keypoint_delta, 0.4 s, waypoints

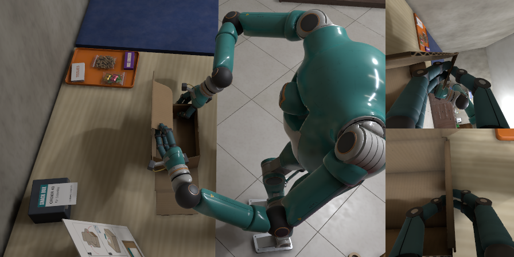R -1 1124 891, -60 80 -1, -4 -1 100, 3, tips 0 -10 144, 12 10 146, -12 10 146. L -56 961 687, -36 -4 93, 22 -97 4, 0, tips 0 9 146, 12 -3 145, -12 -9 147. Base. Camera 1171, 3 81 59, 100 -4 0

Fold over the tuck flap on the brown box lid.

R500501500499500505500501496t500522488i500483492m500482492 L468476499490520498512519503t500473484i500512494m500520490 B500500500
